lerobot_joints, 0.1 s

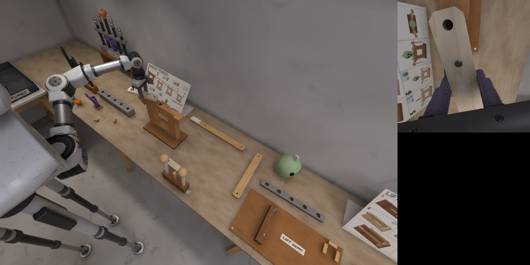R joints -64 110 88 86 70 93 51, 764 176 303, 0 0 -100, -96 -27 0, 39. Torso joints 674. Base. Camera 275 -599 1050, 50 35 -79, 62 -78 5
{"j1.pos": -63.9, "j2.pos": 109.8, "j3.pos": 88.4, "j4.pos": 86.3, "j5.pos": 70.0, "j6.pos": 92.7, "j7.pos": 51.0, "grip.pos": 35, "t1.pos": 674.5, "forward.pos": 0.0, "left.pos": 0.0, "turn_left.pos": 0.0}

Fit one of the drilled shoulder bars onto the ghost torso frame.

{"j1.pos": -64.0, "j2.pos": 109.3, "j3.pos": 88.8, "j4.pos": 86.9, "j5.pos": 70.5, "j6.pos": 92.0, "j7.pos": 50.8, "grip.pos": 0, "t1.pos": 674.6, "forward.pos": -0.2, "left.pos": 0.1, "turn_left.pos": 0.0}
